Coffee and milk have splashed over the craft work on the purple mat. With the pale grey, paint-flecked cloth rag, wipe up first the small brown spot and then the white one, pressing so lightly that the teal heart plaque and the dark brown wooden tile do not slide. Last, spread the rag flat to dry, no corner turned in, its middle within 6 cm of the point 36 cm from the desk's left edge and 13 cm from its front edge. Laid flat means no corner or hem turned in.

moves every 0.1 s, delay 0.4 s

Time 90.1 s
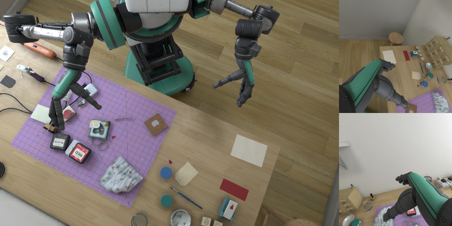C574 R438663297533565432420481443096t515488623i521606624m504606625r487607622l472604602e373672380 L556684321441564451419457541096t515512623i521394624m504394625r487393622l472396602e602699408

hold
R499496501 L500495501
R499487503499500500500e499488503 L499487502499500500500e493499495
R499477504e498476507 L499477503e488494494
R498470504e498466509 L498470504e485488494
R499472503e500465508 L499472503e485485495
R500476500e500467507 L500476500e487485498
R501479498e500469507 L501480498e488485499
R501481497e500471506 L501483498e488487499
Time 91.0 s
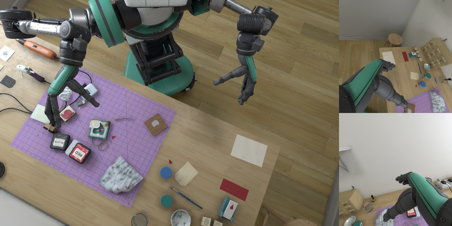C574 R437655298533564431420481443096t515488623i521606624m504606625r487607622l472604602e373664382 L555676322441563450419458542096t515512623i521394624m504394625r487393622l472396602e598696406

R501483498e500473504 L501485498e487490499
R501489498e499476503 L501490498e487493500
R501497498501500500500e499486500 L500498498501500500500e489501498
R501502498 Le493504497
hold
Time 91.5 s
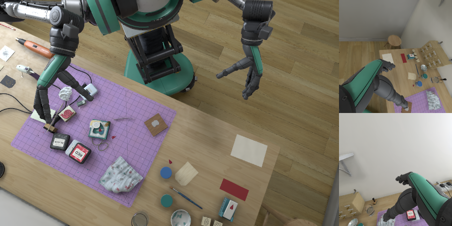C574 R437644297533564431420481443096t515488623i521606624m504606625r487607622l472604602e373648386 L556665322441564450419458542096t515512623i521394624m504394625r487393622l472396602e591689405

L501498499
hold
hold
Ri499500500m500491500r500498500
Ri497500500m500470494r500475500l501490505
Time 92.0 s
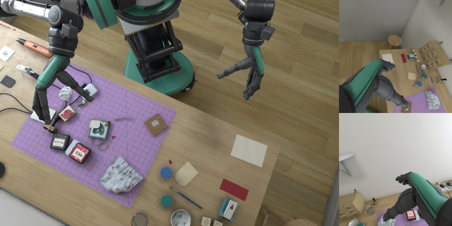C574 R438644296533565432420482443096t515488623i521606624m504606625r487607622l472604602e373644386 L556665321441564451420457541096t515512623i521394624m504394625r487393622l472396602e588689404

Ri495500500m501447474r501445484l504460505
Ri495500500m502450453r502441459l507438483
Rm502471457r502463446l506449456
Rr501488463l503476456
Rl500498474
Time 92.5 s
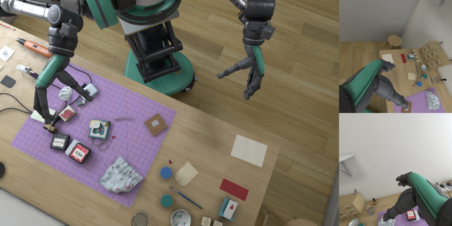C574 R438643296533565432420481443086t515488623i518605624m504573617r488577620l473589609e373644386 L556665321441564451419457541096t515512623i521394624m504394625r487393622l472396602e588689404

Rr501500496l500500494
Rl501500498
Rl501500498
R496501499500501499500
R489506496501503498500
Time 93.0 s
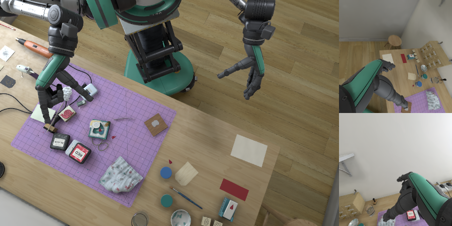C574 R438643296533565432420481443072t515488623i515605624m506544575r490540567l478539562e373644386 L556664321441564451419457541096t515512623i521394624m504394625r487393622l472396602e588689404

R479514491502506496500
R471522487502510495500e492519497
R465531484503512494500e492524496
R462540482505514493500e492529494
R463551482506515492500e493536491
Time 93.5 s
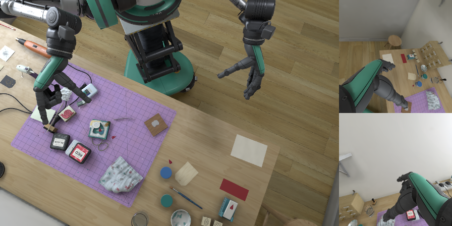C574 R433646295532565431417484446072t515488623i515605624m506544575r491540566l479539560e371648385 L556664322441564451419457541096t515512623i521394624m504394625r487393622l472396602e588689404

R468560483507515493500
R477568485508514494500e499544484
R488572487508513495500e505544481
R501574490508511497500e510546479 L500500500
R514572494507509499500e515545477
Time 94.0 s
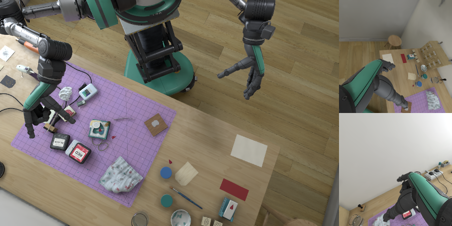C574 R416669286524568430406499467072t515488623i515605624m506544575r491540566l479539560e368665381 L556664322441564451419457541096t515512623i521394624m504394625r487393622l472396602e588689404

R528563497505506500500e521541475
R536558500505504502500e524538475
R541548502503501503500e526532477
R542540504502499503500e526527479
R541531506500499503500e525521482
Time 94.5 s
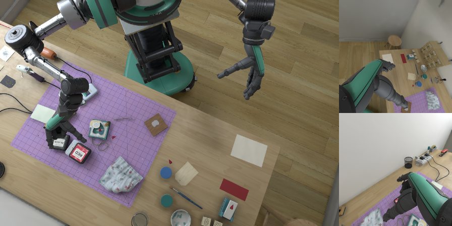C574 R418705282516575436402508484072t515488623i515605624m506544575r491540566l479539560e373687370 L556665321441564451419457541096t515512623i521394624m504394625r487393622l472396602e588689404

R536522506499498503500e523515484
R530514505498498503500e518510488
R521510505499498502500e513508492
R513505503e508504496
hold
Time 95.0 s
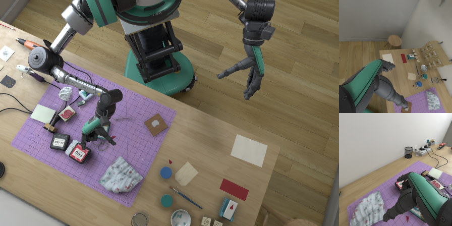C574 R438724284512577437401502484072t515488623i515605624m506544575r491540566l479539560e386700360 L556664321441564451419457541096t515512623i521394624m504394625r487393622l472396602e588689404

hold
hold
hold
hold
R501506497t500501501i500494502
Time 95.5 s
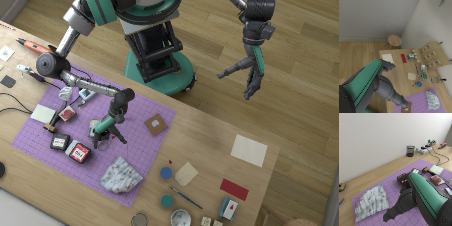C574 R445727285512577437402500482072t515488623i515605624m506544575r491540566l479539560e390702358 L556664322441564451419457541096t515512623i521394624m504394625r487393622l472396602e588689404

R501512493t500507502i500487502
R502518490t500512501i500484501
R502519488t500512501i500488500
R502520488t500510500i500490500
R502519489t500509500i500489500
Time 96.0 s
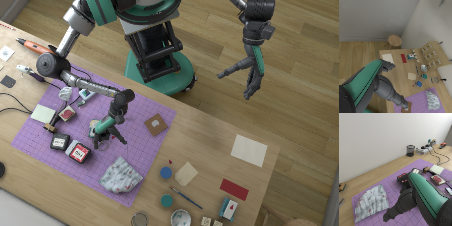C574 R445729283512577437402501482067t515490624i515599626m506544575r491540566l479539560e391703358 L556664322441564451419457541096t515512623i521394624m504394625r487393622l472396602e588689404

R502519489t500511500i500489500
R502519489t500510500i500489500
R502520489t500509500i500495500
R502520488t500509500i500495500e508505497
R502520488t500509500e508504496
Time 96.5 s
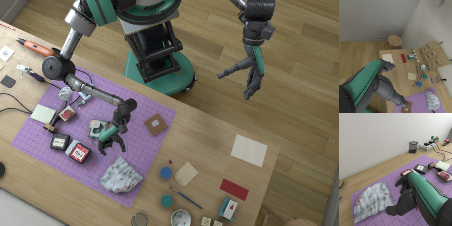C574 R446740277512577437402501482039t515508625i515579626m506544575r491540566l479539560e394707357 L556664321441564451419457541096t515512623i521394624m504394625r487393622l472396602e588689404

R502518489t500502499i500493499
R502515491t501511498i502486497m500500497r499500497l500501498
R502511493t500501500i500499500m500499500r499500500l500501500
R500506497t500508499i500496499m500500499r500500499l500500499
Rt500498500i499508501m500500502r500500501l500500501
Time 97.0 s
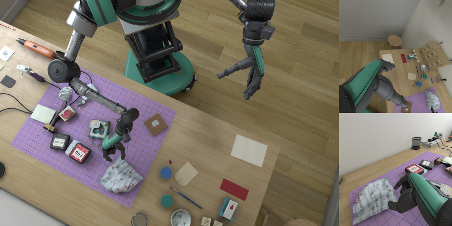C574 R447750271512577437402501482022t515520625i515570625m506544574r491540566l479539560e398710356 L556665321441564451419457541096t515512623i521394624m504394625r487393622l472396602e588689404

R500500501r500500501
R500500500500500501500i499506501m500500501
Rt500498501
hold
hold
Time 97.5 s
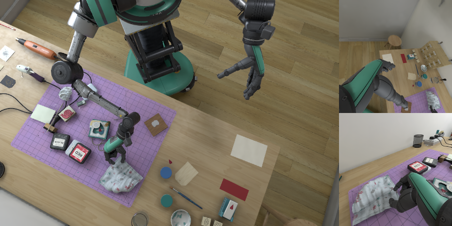C574 R447753269512577437402501482017t515524624i516569625m506544574r490540566l479539559e400711356 L556664321441564451419457541096t515512623i521394624m504394625r487393622l472396602e588689404

hold
hold
R500499500
hold
hold
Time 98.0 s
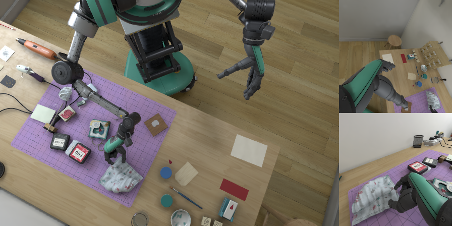C574 R447753269511577437402500482020t515522625i515571625m506544574r490540566l479539560e400711355 L556664321441564451419457541096t515512623i521394624m504394625r487393622l472396602e588689404

R503502500
R505506500
R505508499
R502509499
R501508500
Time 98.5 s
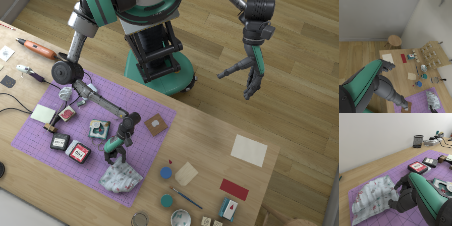C574 R448754269511577437402500482020t515522625i515571625m506544574r490540566l479539560e401711355 L556664321441564451419457541096t515512623i521394624m504394625r487393622l472396602e588689404

R500507501
hold
hold
hold
R500501500
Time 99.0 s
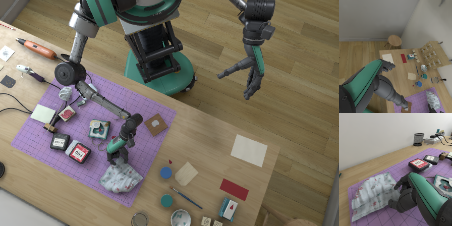C574 R449758269511577437402500482020t515522625i515571625m506544574r490540566l479539560e402713355 L556664321441564451419457541096t515512623i521394624m504394625r487393622l472396602e588689404

R500502500
R500502500
hold
hold
Rt499500500
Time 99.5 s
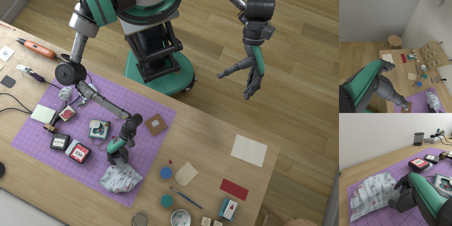C574 R449759269511577437402500482020t515522625i515571625m506544574r490540566l479539560e403714356 L556664321441564451419457541096t515512623i521394624m504394625r487393622l472396602e588689404

hold
R500501500
hold
hold
Rt499506500i500495500
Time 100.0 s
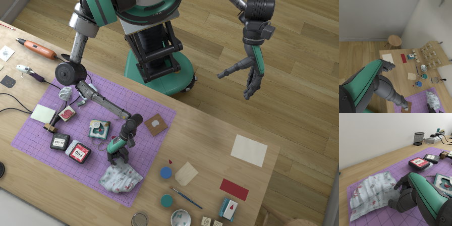C574 R449759269512577437402500482020t515523625i515571625m506544574r490540566l479539560e403714356 L556664322441564451419457541096t515512623i521394624m504394625r487393622l472396602e588689404

hold
Ri500495500
Rt499506500i500495500
Rt499506499i500495500
Rt499506499i501494500
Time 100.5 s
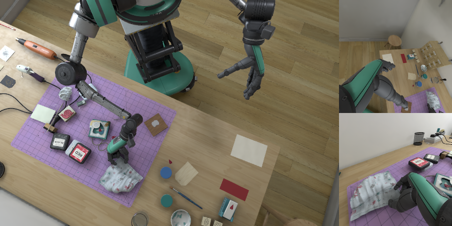C574 R449759269512577437402500482015t516525625i515568625m506543574r490540566l479539560e403714356 L556664322441564451419457541096t515512623i521394624m504394625r487393622l472396602e588689404

Rt499506499i501494500
Ri501494500
Rt498504500i500494500
Rt498504500i500494500
Rt499505500i501494500
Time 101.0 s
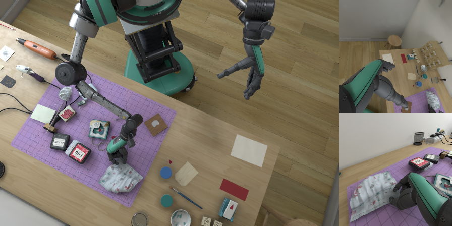C574 R449759269512577437402500482005t516532624i516560626m506543574r490540566l479539560e403714356 L556664322441564451419457541096t515512623i521394624m504394625r487393622l472396602e588689404

Rt499506500i501493499
Rt499506499i501494498
Rt498507500
Rt498508499
Rt498508499
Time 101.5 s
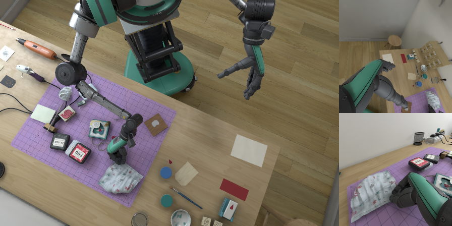C574 R449759269512577437402500482000t517536625i517551626m506543574r490540566l479539560e403714356 L556664322441564451419457541096t515512623i521394624m504394625r487393622l472396602e588689404

Rt498509498
hold
hold
Rt499508497
R499501500500500500500t500512496i502491497m500500497r500500497l500500498
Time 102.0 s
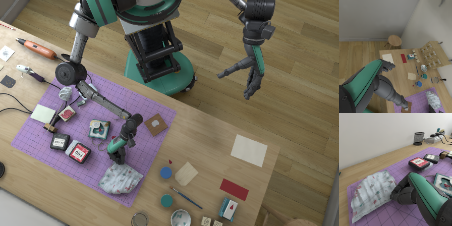C574 R449759269512577437402500482000t517540626i517551625m506543574r490540566l479539560e403714356 L556664322441564451419457541096t515512623i521394624m504394625r487393622l472396602e588689404

Rt500516494i502486495l501500497
Rm500500497r500500497
Rm500500497r500500497l501501497
Rt500516494m500500497r500500497
Rm500500497r500500497l500500498
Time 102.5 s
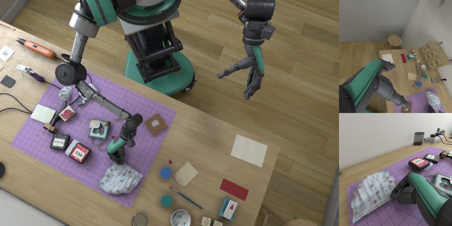C574 R449759269512577437402500482000t517542625i517552626m506543572r490540564l478539558e403714356 L556664322441564451419457541096t515512623i521394624m504394625r487393622l472396602e588689404

Rm500500497r500501497l500500498
R499496500m500500497l500500498
R499487500m500500497r500501497l500501498
R500478499m500500497l500501498
R500473500r500501498l500501498
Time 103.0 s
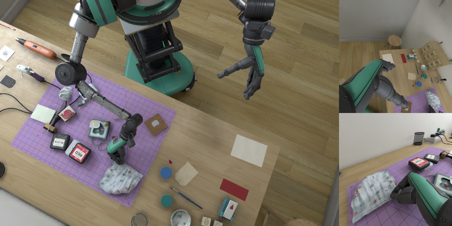C574 R449759269512577437402500482000t517542625i517552626m506544568r490540560l479540554e403714356 L556664322441564451419457541096t515512623i521394624m504394625r487393622l472396602e588689404

R500467502500496500500m500501498e489486498
R498458504500490500500t500508497i501493498r500502499e479479501
R495450506500486500500m500500502r500500502l501500502e471474506
R492447509500484500500t500509497i501492497m500500504r500500503l501499503e467472510
R489448512501482500500t500508497i501493498m500500502r500500502l501500502
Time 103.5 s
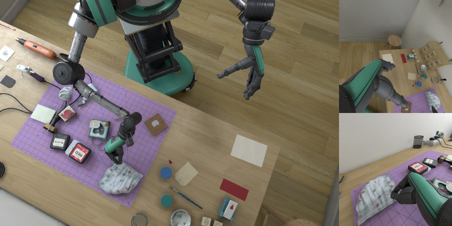C574 R449748269513577437402500480000t516542625i516552626m506544564r490542556l478541551e400710355 L556664321441564451419457541096t515512623i521394624m504394625r487393622l472396602e588689404

R486451515502481501500t500505498i501497499m500500502r500500502l500499501
R485454516502482501500m500500502r500499502l500499501
R484459517501483501500m500499503l500499502
R487468515501486500500i501495498m500500502
R491478511501490500500
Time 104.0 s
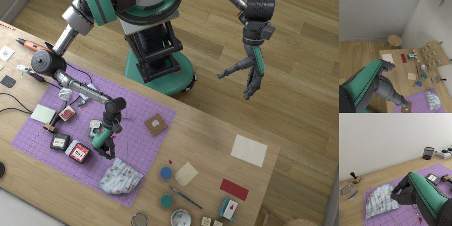C574 R445723274530578444412500453000t516541625i516552626m506544566r490542559l479541554e383695361 L556664321441564451420457541096t515512623i521394624m504394625r487393622l472396602e588689404

R495488505501494500500
R498494501m500500499
Rl500500499
R500500500i500496499
hold
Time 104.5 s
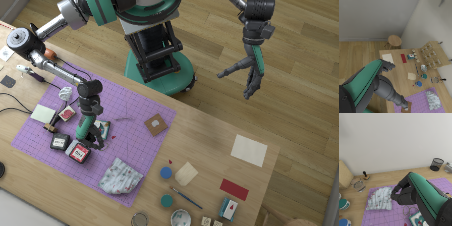C574 R440708281540579453424500435000t516541625i517553626m506544569r490541561l478540555e372682371 L556664322441564451419457541096t515512623i521394624m504394625r487393622l472396602e588689404

R501506499500502500500t499502498i500498499m500500501l501500500
R503516496500506500500t499491500i499508501m500500503r500500502l501500502
R506530491500511500500t499480500i499520501m500500505l501499503
R508541487500516500500t500478500i499522500m500500505l500498503
R509548485500518500500r499500502l500499502e529534476
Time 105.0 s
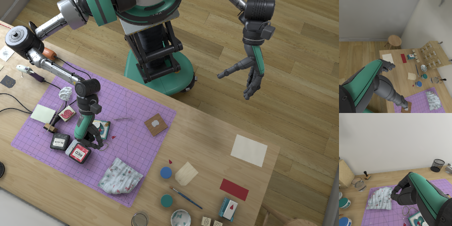C574 R440708281540579453424500436000t515541624i517553626m506544568r490541561l478540555e372682371 L556664322441564451419457541096t515512623i521394624m504394625r487393622l472396602e588689404

R510550486500519500500i499507499l500500502e533533478
R510548486499519500500t500498500r500500502e535532480
R509546486500518500500i499500500e536530483
R507544486500514501500i500499500e532525488
R505538486t500501500r500499501
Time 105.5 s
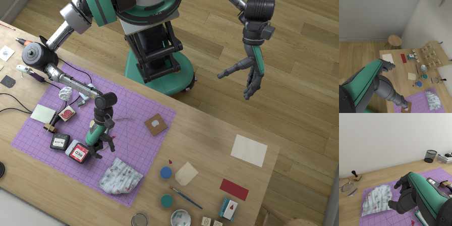C574 R443729274526579445409500458026t515519624i515575626m506544574r490541564l479538558e384697361 L556665321441564451419457541096t515512623i521394624m504394625r487393622l472396602e588689404

R503532488
R502527491i500499500
R501521493
R501516496
R501511499
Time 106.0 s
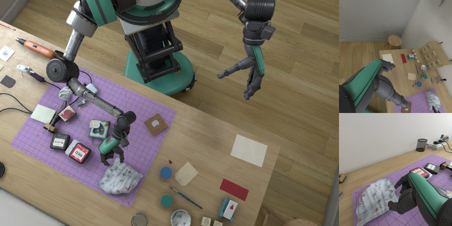C574 R446750267515579440403500476026t515519624i515575626m506544574r490540566l479539559e398709355 L556664321441564451419457541096t515512623i521394624m504394625r487393622l472396602e588689404

R500509501
R499507501
hold
hold
hold
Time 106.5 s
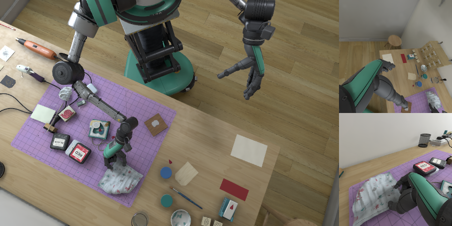C574 R447758265515579440403500476025t515519624i515575626m506544574r490540566l479539559e401712356 L556664321441564451419457541096t515512623i521394624m504394625r487393622l472396602e588689404

R499503499501500497500t499502500i500496499
R499504499502500494500t499504500i500494499
R500504500501500494500
R501504500501500497500t500504500
Rt500504500
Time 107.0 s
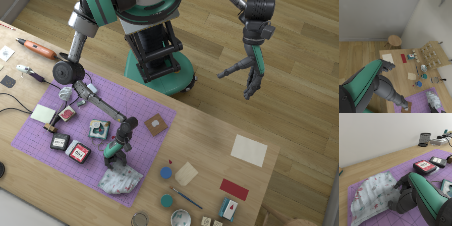C574 R446759265516579440403501476025t515519624i515574626m506544574r490540566l479539559e401712356 L556664322441564451419457541096t515512623i521394624m504394625r487393622l472396602e588689404

Rt500504500
Rt500504500
Rt500504500
Rt500504500
R503504500t500504500
